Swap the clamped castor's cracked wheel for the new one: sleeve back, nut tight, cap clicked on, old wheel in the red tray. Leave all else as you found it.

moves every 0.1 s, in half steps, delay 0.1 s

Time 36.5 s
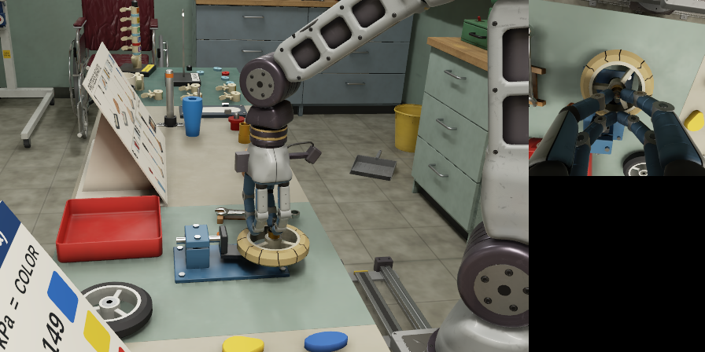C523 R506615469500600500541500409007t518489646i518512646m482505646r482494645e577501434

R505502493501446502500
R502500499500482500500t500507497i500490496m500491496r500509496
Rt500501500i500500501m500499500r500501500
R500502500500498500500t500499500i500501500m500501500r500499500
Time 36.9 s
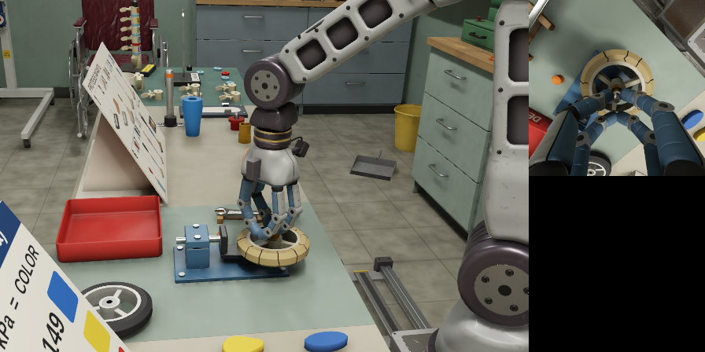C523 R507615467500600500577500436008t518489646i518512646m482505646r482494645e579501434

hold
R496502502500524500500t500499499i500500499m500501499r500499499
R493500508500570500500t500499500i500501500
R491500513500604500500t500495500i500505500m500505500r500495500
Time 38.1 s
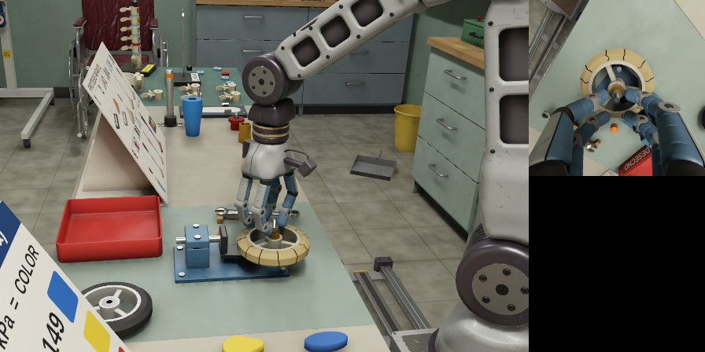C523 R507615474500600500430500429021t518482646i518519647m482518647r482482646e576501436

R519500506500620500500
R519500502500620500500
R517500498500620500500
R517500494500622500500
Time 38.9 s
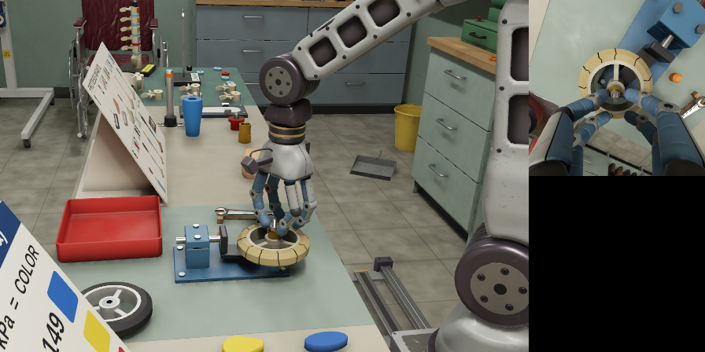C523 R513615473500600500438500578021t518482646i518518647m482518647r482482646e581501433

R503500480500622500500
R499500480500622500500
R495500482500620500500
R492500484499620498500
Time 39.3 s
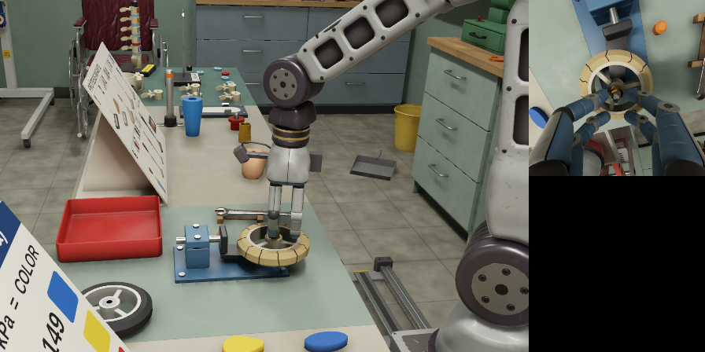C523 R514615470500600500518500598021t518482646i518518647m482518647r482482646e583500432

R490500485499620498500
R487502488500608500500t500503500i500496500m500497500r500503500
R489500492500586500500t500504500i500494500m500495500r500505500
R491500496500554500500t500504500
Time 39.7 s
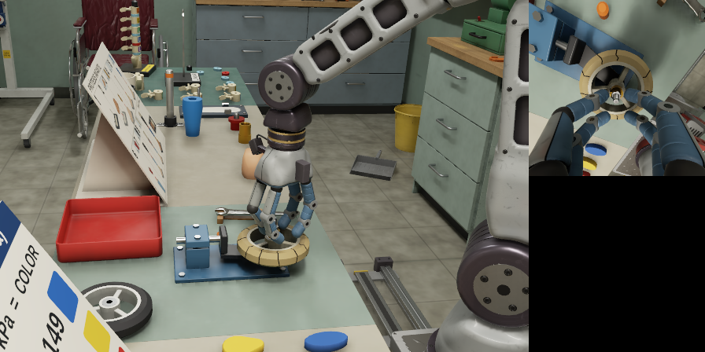C523 R512615467500600500584500555020t518482646i518518647m482518647r482482646e583500432

R496500497500526500500t500504500i500496500m500495500r500505500
R500500500t500503499i500495498m500495498r500504498
Rt500507497i500488495m500489496r500510496
Rt500511495i500481491m500484492r500516492
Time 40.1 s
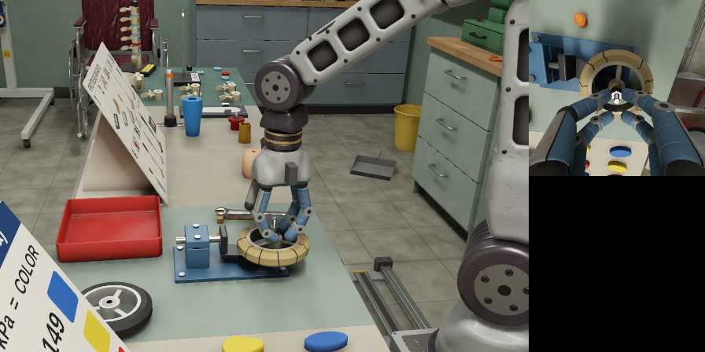C523 R511615466500600500595500532011t518486646i518514647m482512646r482488646e582500432

Rt500512494m500486493r500515493
Rt500513494i500481491m500488494r500512494
R500498500500492500500
R506498504500452500500t500513495
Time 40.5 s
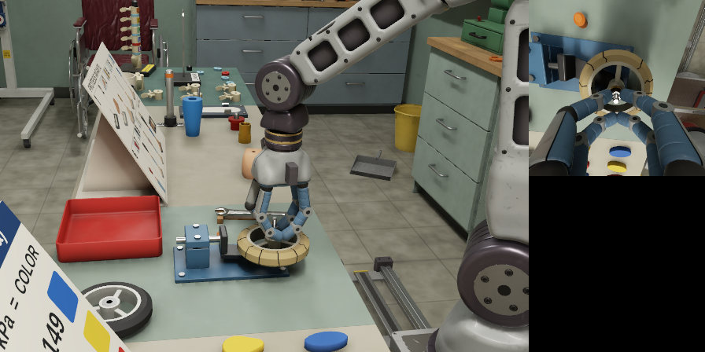C523 R511615466500600500595500532008t518488646i518511646m482506643r482494643e582500432

R511498508500408500500
R514500513501382502500
R513500516501376502500
R509498518500374500500
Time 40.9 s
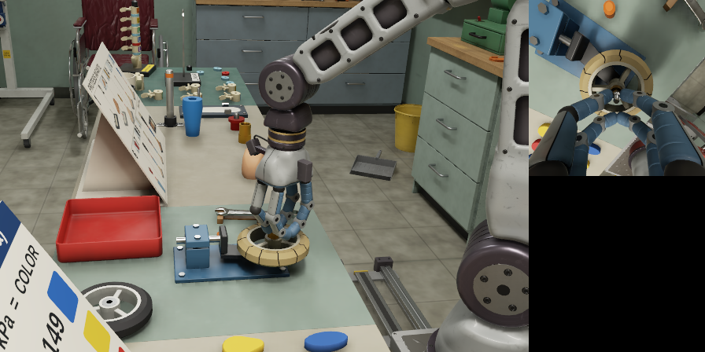C523 R513615468500600500565500576008t519488646i518511646m482506643r482494643e583500432

R503500519500374500500
R499500521500374500500
R497498520500374500500
R491500518500374500500
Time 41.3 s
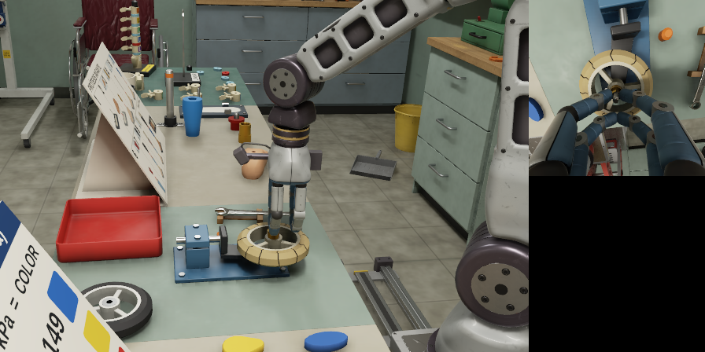C523 R514615471500600500484500599008t519487646i518511646m482506643r482494643e583500432

R488500515500374500500
R487500514501374502500
R483498511501374502500
R480498506501376502500
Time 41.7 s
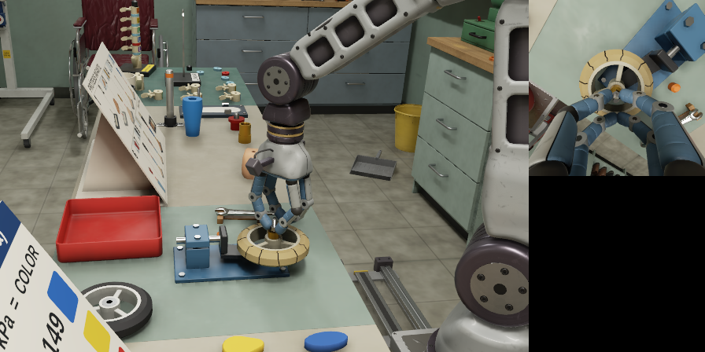C523 R512615474500600500414500550007t519488646i518511646m482506643r482494643e580501434

R480500501502376499500
R480500497502374499500t500514494i500482492
R483498493500374500500
R484498490500374500500
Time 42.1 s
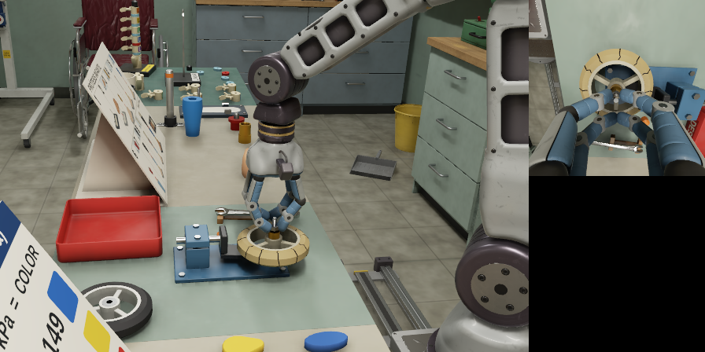C523 R508615475500600500406500466007t519488646i518511646m482506643r482494643e577501436

R486500487500374500500
R489500483500374500500
R494500480498374501500
R499500480500374500500
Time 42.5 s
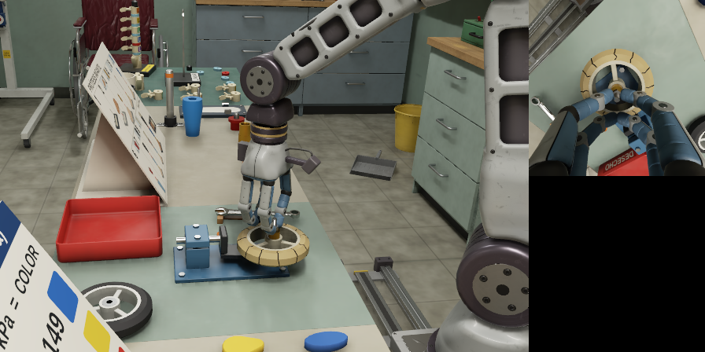C523 R506615472500600500466500406007t519489646i518512646m482506643r482494643e576501436

R503500480501376502500
R507500483501374502500t499511494m500489495r500511495
R510500484500382500500
R506500490500422500500
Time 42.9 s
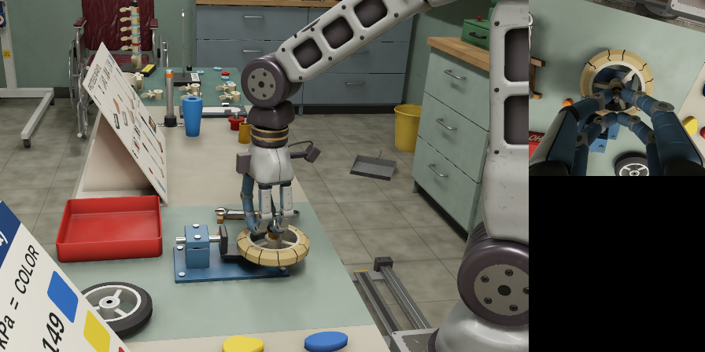C523 R506615468500600500550500413007t519489646i518512647m482506643r482494643e578501434

R503500496500466500500t500509496i501486494m500492496r500508496
R500500500500492500500t500503499i500495498m500497499r500503499
R500500500500498500500t501500500i500501500m500501500r500499500
R500500500500498500500t500499500
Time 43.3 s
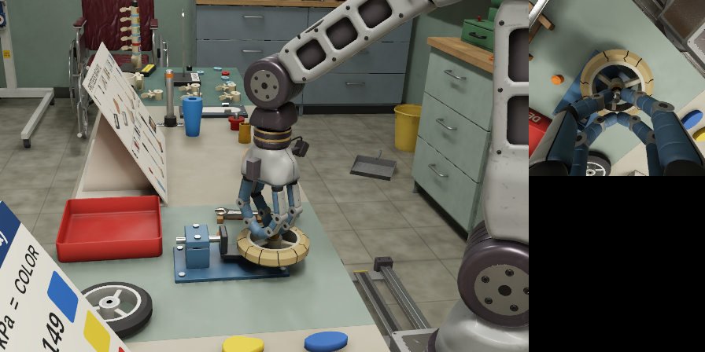C523 R507615467500600500577500436008t518488646i518513647m482506643r482494643e579501434

R500500500500506500500m500501500r500499500
R496500505500546500500t500499500i500501500
R490500512500590500500t500497500i500503500m500503500r500497500
R490500516500614500500t500496500i500504500m500503500r500496500
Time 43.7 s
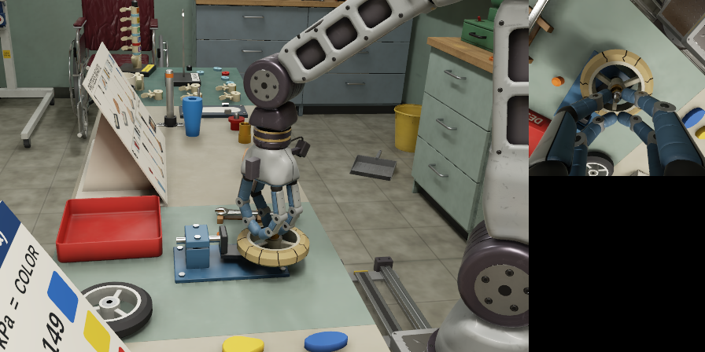C523 R507615467500600500570500429012t519486646i518514647m482508644r482492644e578501434

R494500519500620500500m500503500r500497500
R498500519500620500500t500499500m500504501r500497501
R502500517500620500500t500499500m500505502r500495502
R506500517500620500500m500506502r500494502
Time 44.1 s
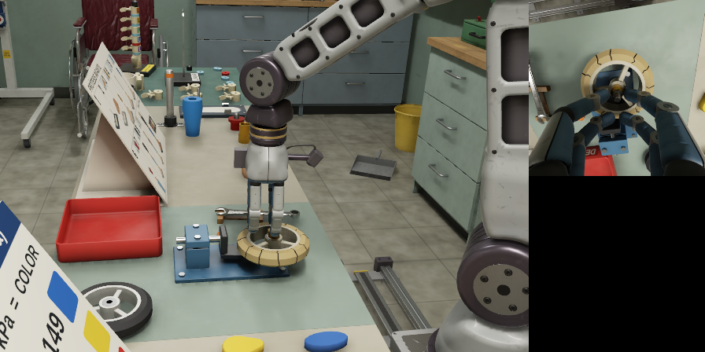C523 R505615471500600500496500400019t519483646i518518647m482511644r482489644e576501435

R511500517500622500500m500505502r500495502
R512500514498622501500m500504501r500496501
R514500511500620500500
R517500507500620500500
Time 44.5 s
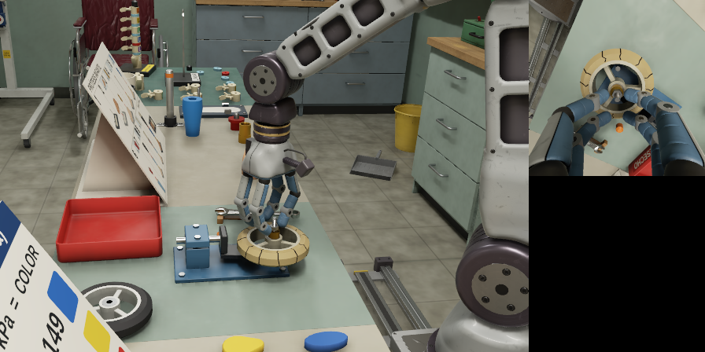C523 R507615474500600500422500437020t519482646i518518647m482517646r482483646e577501436

R518500504500620500500
R518500500500622500500
R518500495499622498500
R518500491500620500500
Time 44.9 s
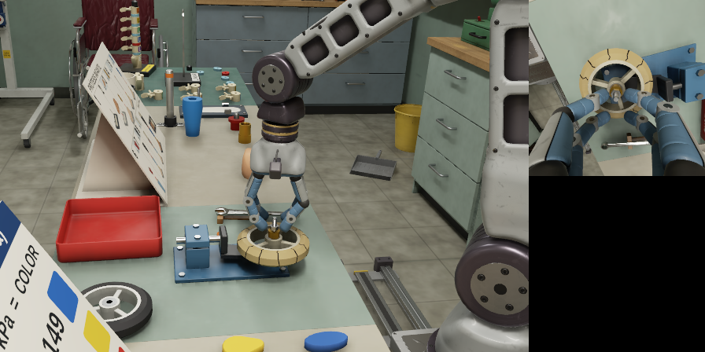C523 R511615475500600500401500516020t519482646i518518647m482518646r482482646e579501435

R515500490500620500500
R512500487500620500500
R510500484498622501500
R506500481500622500500
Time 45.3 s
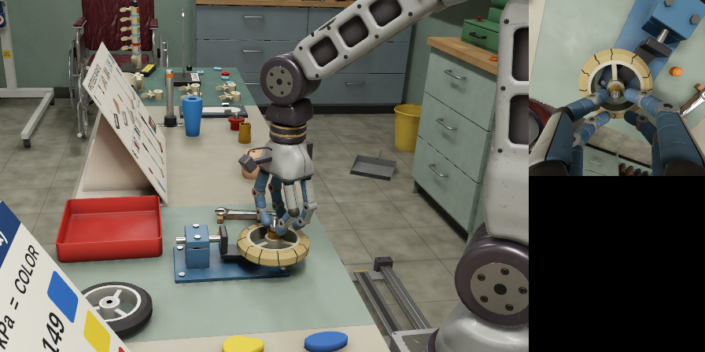C523 R514615473500600500446500584020t519482646i518518647m482518646r482482646e582501433

R502500481500620500500
R497500481500620500500
R494498483500622500500
R489500483498622501500
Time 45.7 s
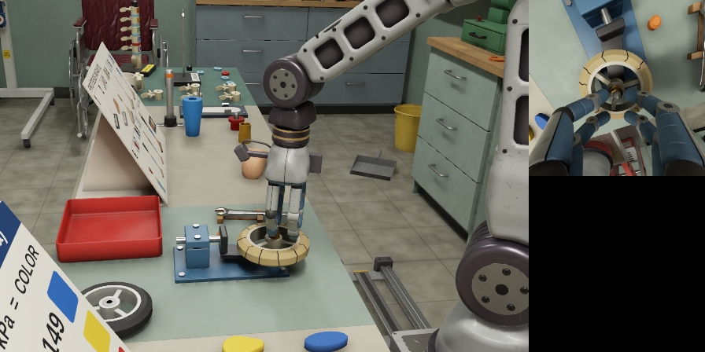C523 R514615469500600500527500596020t519482646i518518647m482518646r482482646e584500432

R486500487498616501500t500501500i500497499m500499500r500501500
R488500490500596500500t500504500i500494499m500495500r500504500
R491500496499570498500i500495500
R495500498500540500500t500504500i500496500m500495500r500504500
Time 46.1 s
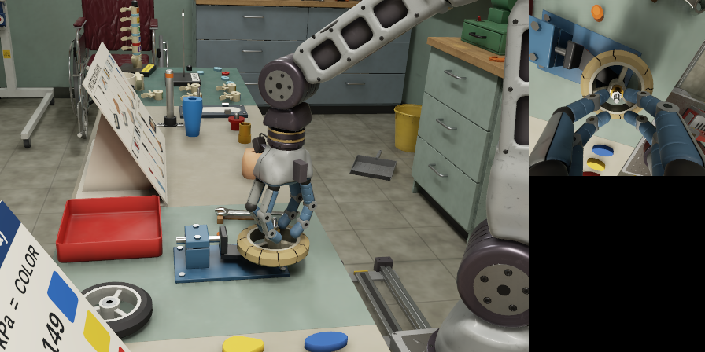C523 R512615467500600500587500549017t519483646i518516646m482517646r482483646e583500432

R497500499500516500500t500501500i500499500m500499500r500502500
Rt500503499i500494498m500494498r500506498
Rt500508496i500487494m500488494r500512495
Rt500513495i500480491m500482492r500518492
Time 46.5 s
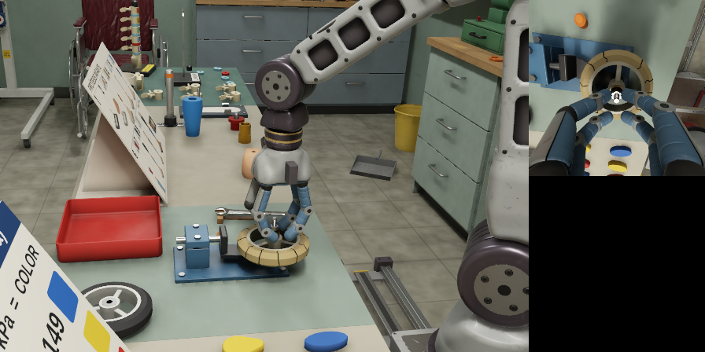C523 R511615466500600500595500532011t519486646i518513647m482513646r482487646e582500432

Rr500514493
Rt500512495r500511495
R504500503500474500500m500489495
R510500506500428500500
